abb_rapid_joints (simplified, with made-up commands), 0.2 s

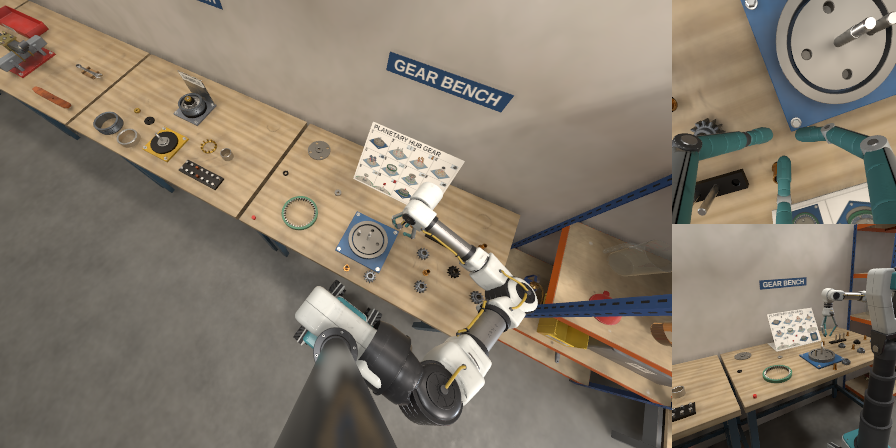R joints 69 23 -82 112 72 -96 39, 485 23 126, 0 1 -100, 67 74 0, 28, tips 0 -20 199, 18 10 200, -18 10 200. Torso joints 474. Base. Camera 23 29 1123, 29 22 -93, 60 -80 0
MoveAbsJ [69.4,23.2,-82.3,112.2,72.1,-96.2,38.8], v10, fine, tool0;
g_MoveTo 28.1;
Set_thumb [0.0,-20.4,199.3];
Set_index [17.5,10.5,199.5];
Set_middle [-17.7,10.4,199.8];
Set_torso [473.8];
Set_base [0.0,0.0,0.0];

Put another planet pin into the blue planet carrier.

MoveAbsJ [69.4,29.1,-81.6,108.3,72.1,-93.7,34.8], v300, fine, tool0;
g_MoveTo 28.2;
Set_index [17.2,10.4,199.5];
Set_middle [-17.2,10.0,199.7];
